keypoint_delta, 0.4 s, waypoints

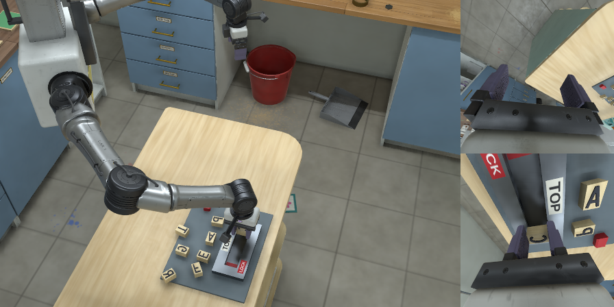R 17 1452 964, 0 100 1, -95 0 31, 35. L 8 1246 1586, 0 100 0, 21 0 -98, 94. Camera 2368, -1 75 66, 100 1 0

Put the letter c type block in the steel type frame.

R501511503467500510532500488 L500500500
